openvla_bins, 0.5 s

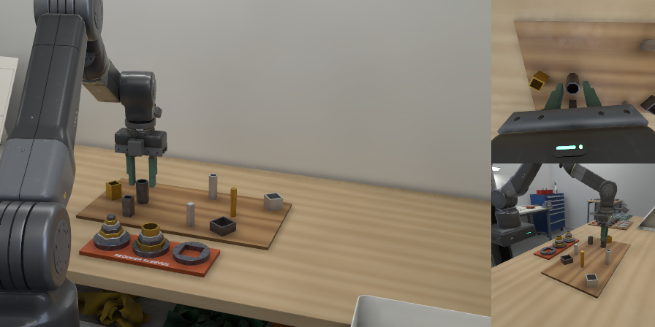R -242 40 1536, -3 93 37, 98 9 -16, 39. Base. Camera 1476, 3 -93 -37

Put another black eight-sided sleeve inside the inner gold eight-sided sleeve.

128 131 128 128 128 128 39 128 128 128
